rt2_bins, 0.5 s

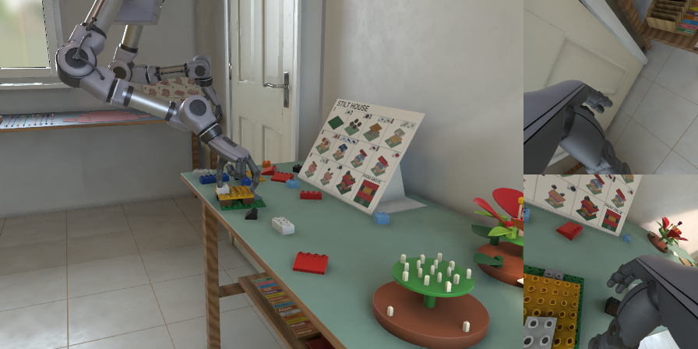R 294 -445 78, 1 1 -100, 94 -33 0, 76, tips 15 1 124, 25 92 126, 5 92 125, -11 40 66, -27 38 59. L 218 358 152, -47 26 -85, -88 -3 48, 96, tips 15 12 123, 26 -105 124, 5 -106 125, -16 -106 122, -39 -101 104. Base. Camera 203 -1639 428, 13 96 -26, 99 -13 0

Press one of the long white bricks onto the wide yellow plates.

0 143 93 127 127 128 58 52 128 128 128 128 128 128 128 128 128 128 128 128 128 128 128 128 128 128 128 128 128 0 128 128 128 128 128 128 128 128 128 128 128 128 128 128 128 128 128 128
